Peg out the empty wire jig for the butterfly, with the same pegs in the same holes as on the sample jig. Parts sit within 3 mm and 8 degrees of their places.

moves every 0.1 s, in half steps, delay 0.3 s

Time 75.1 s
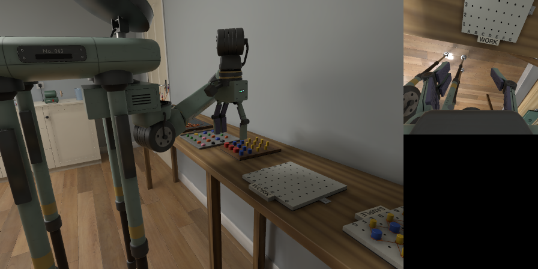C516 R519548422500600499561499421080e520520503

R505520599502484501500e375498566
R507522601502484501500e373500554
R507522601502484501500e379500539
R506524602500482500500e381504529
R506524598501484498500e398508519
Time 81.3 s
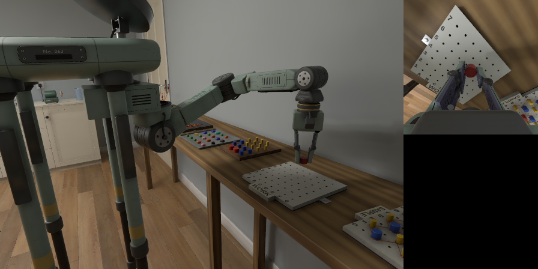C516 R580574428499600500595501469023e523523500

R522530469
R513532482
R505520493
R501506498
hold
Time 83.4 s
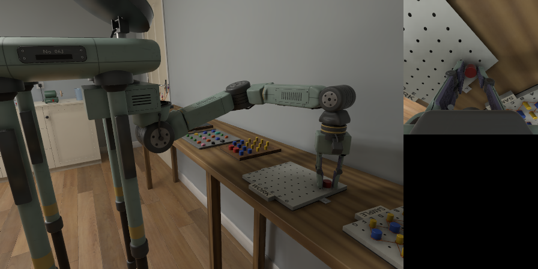C516 R590587413500600499595500469030e536530485

R498468503
R494460508
R489460522500500500496
R481466540
R469474557
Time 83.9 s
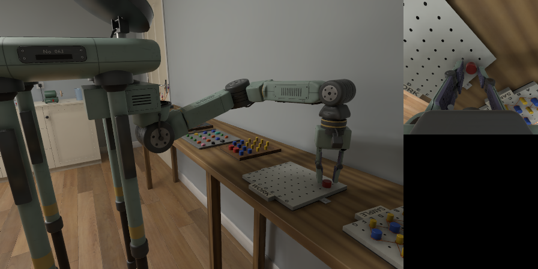C516 R590581414500600499595500469031e535528485

R459480574
R455488584
R453492587
R451496590
R451498593
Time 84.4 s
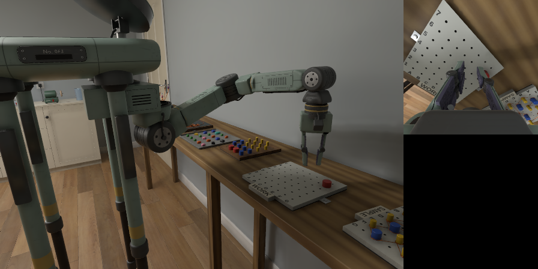C516 R583574426500600499595499469026e527524496

R452500591
R452500591
R449502592
R449500592
R452500588
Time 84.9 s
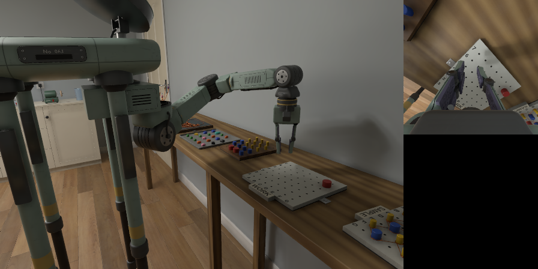C516 R569573453501600499595499469026e508524516

R453502590
R452500591
R452500591
R452500588e419508521
R451500590e410484509
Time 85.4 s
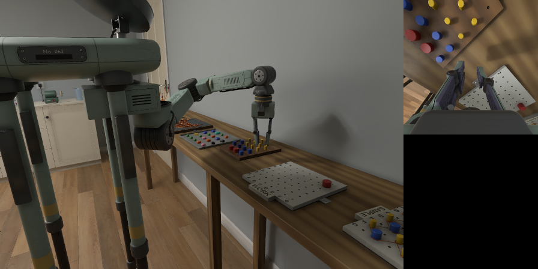C516 R555573478501600499595499468026e485528530

R452502588e413486505
R454506585
R459514579
R465520566502498501500
R476526544
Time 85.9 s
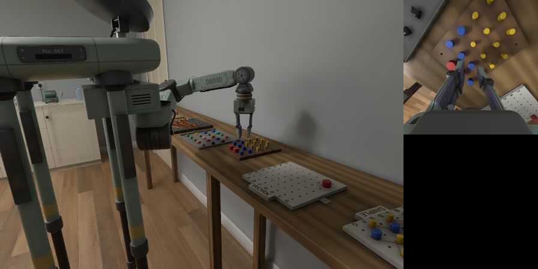C516 R541573503500600499595499468026e461529535

R486532527
R494528513
hold
R500502500
hold
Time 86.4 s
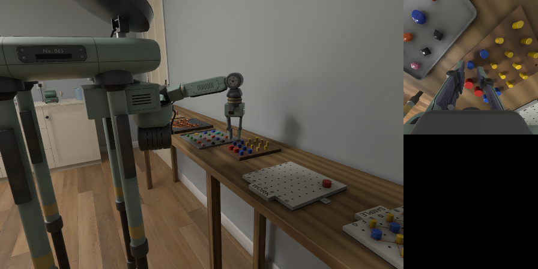C516 R534580516500600500595500469027e448536536

hold
R501512498
R501524498
R500526500
R500520500
R500510500
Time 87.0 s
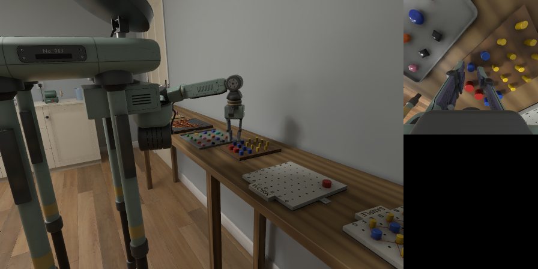C516 R534582516500600500595500469026e448537537

R500504500
hold
R500500500500500500474
hold
hold
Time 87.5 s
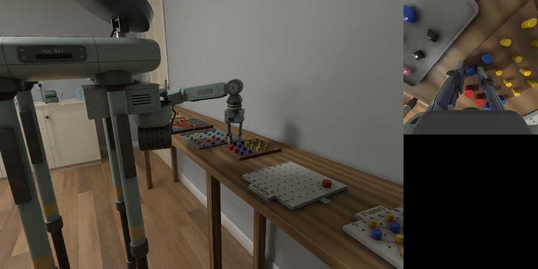C516 R534586516500600500595500469026e448539537

hold
hold
hold
hold
hold
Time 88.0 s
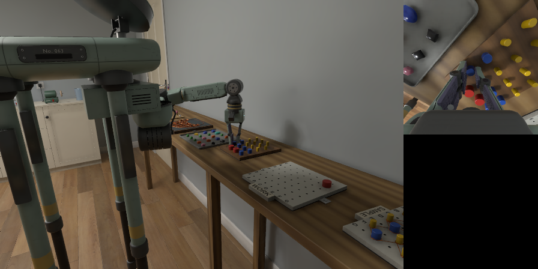C516 R534586516500600500595500469017e448539537

R500486500
R500472500
R503462495
R506458487
R514464470
R522470452
R531478432
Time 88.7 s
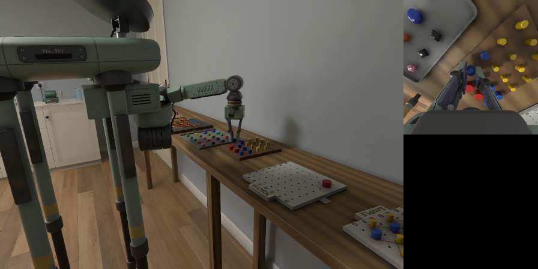C516 R534581516500600500595500469016e448536537

R538486419
R540490413
R541494411
R542498407
R542500407
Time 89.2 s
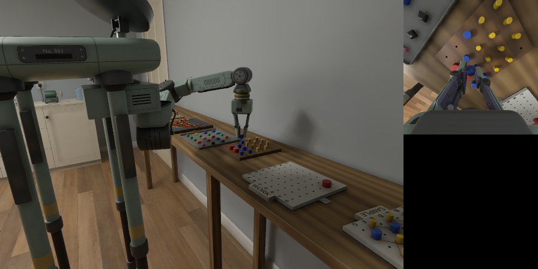C516 R541573501499600500595501469016e460529535

R541500411e574476472
R542500410
R542500410
R542500410
R542500410e588516459
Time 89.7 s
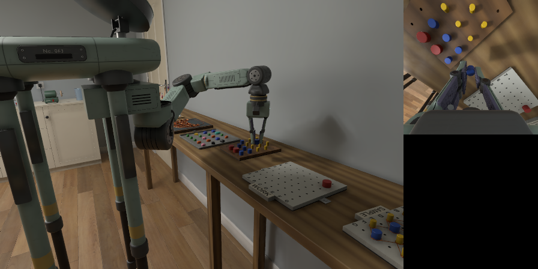C516 R553573476499600500595501469016e482523529

R542500410e587522457
R542502410
R541504409
R540506413
R540510416
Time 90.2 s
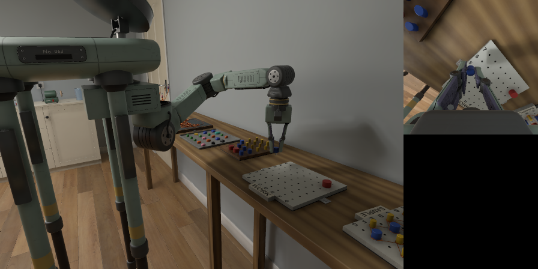C516 R565573451499600500595501469016e505523518

R533518430
R524524446
R516530464498502499500
R510530483
R505520493
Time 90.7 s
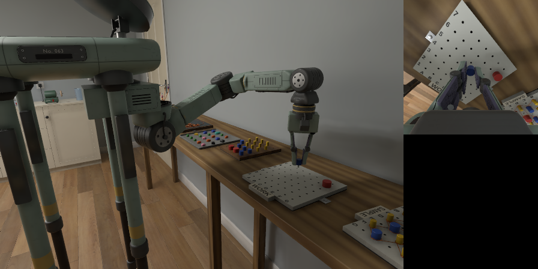C516 R575575428499600500595501469016e523522500

hold
hold
hold
R500506500
R500514500
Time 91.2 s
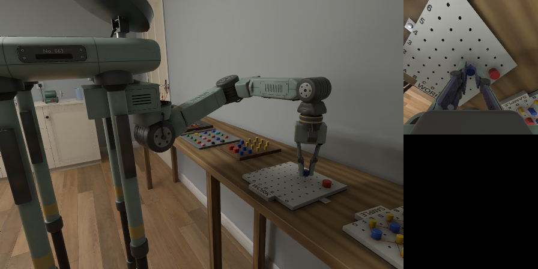C516 R578581422499600500595501468016e527525497

R500516500
R500516500
R500516500
R500516500
hold
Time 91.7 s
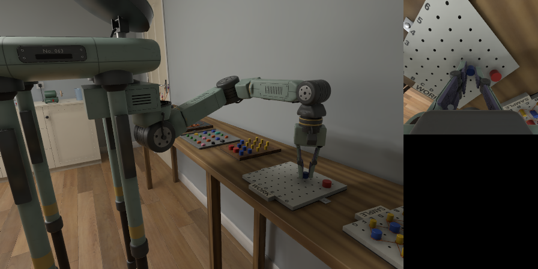C516 R578583423499600500595501468016e527526497

hold
R500502500
hold
R500502500500500500510
R500502500500500500508
hold
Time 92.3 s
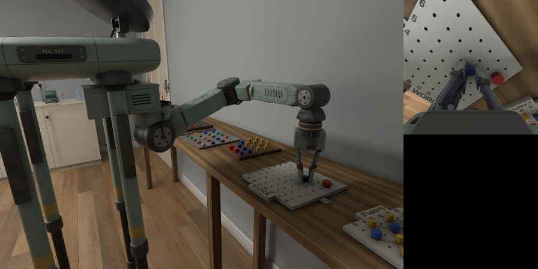C516 R578586422499600500595500468016e528527497

hold
R500498500
R500486500
R499472502
R498462506
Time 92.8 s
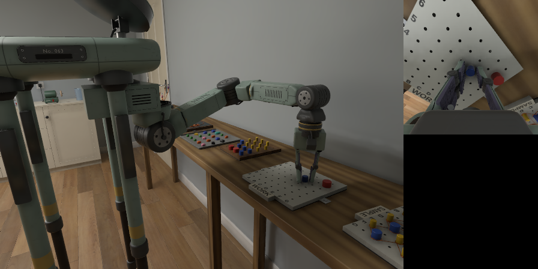C516 R578586423499600500595500468024e528527497

R496458512
R490462532
R483470552
R476480571
R471486582
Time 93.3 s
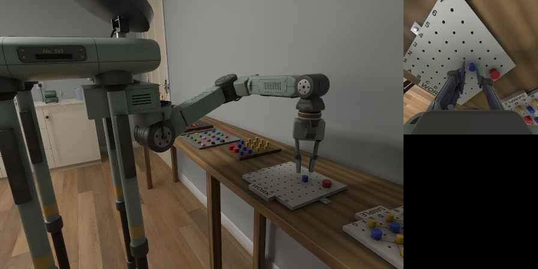C516 R577579424500600500595500468024e526524498

R468490593
R467492594
R466496596
R468500597
R470500594
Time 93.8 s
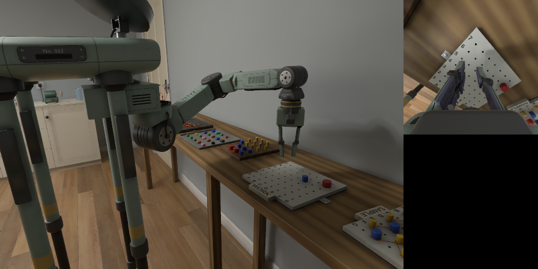C516 R570573446500600499595500468024e512523512

R468500593
R467500594
R467502594
R467500594
R468500597502498501500
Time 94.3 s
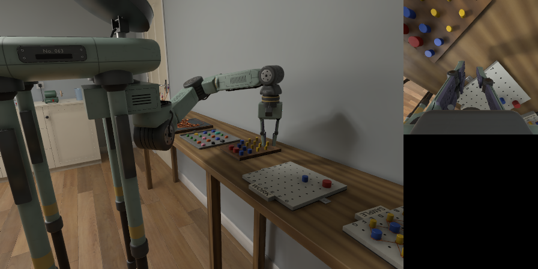C516 R560573473500600499595500468024e492526527

R468500597
R467502594e431494510
R468506593e429480503
R470510587e440494504
R475516573e457512506
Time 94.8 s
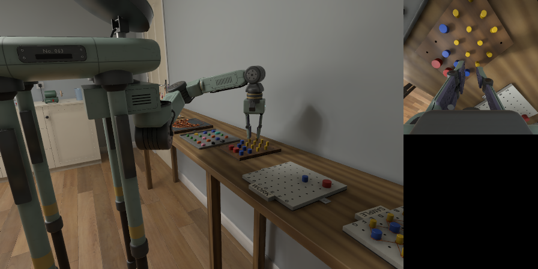C516 R551573499500600499595500469024e473531534

R480524559
R489530536
R493532520
R497520508
hold
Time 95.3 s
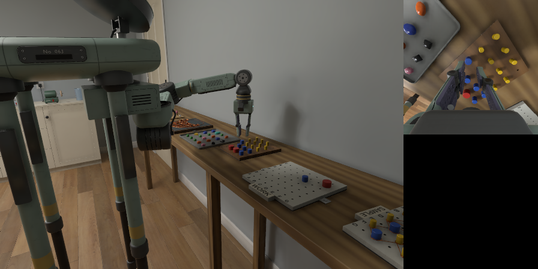C516 R544576518500600500595500469024e458532536

R500500500
hold
R500502500
R502512501
R503522500
R501524498
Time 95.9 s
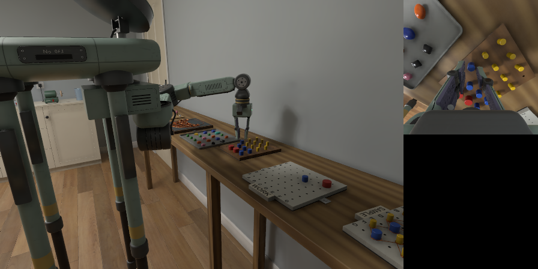C516 R544581521500600500595500469024e456534537

R500520500
R500510500
R500504500
hold
R500500500500500500476
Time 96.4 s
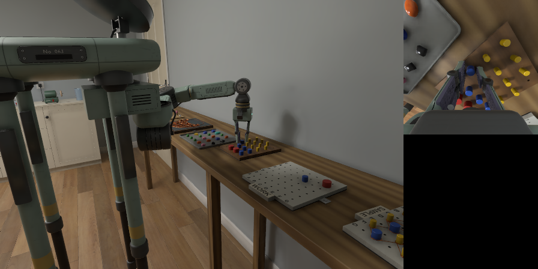C516 R544586521500600500595500469024e456536537

hold
hold
hold
hold
hold
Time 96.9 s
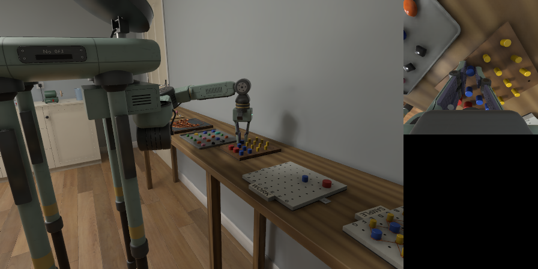C516 R544586521500600500595500469017e456537537

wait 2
R500486500
R500472500
R501462496
R505458486
R510462468
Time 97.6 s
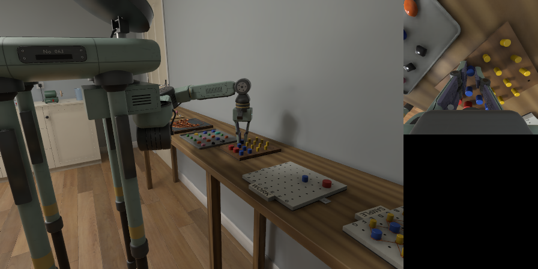C516 R544585521500600500595500469016e456536537

R516470450
R521478432
R526484418
R528492412
R529496408
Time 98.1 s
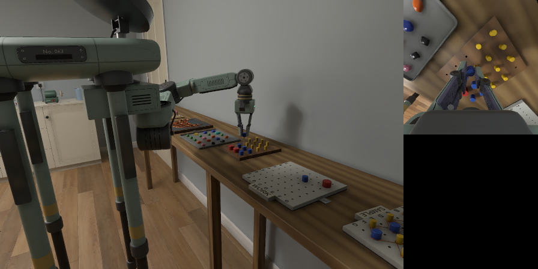C516 R546575514500600500595500469016e460530535

R530498406
R529500408
R530500406
R531500409
R531500409
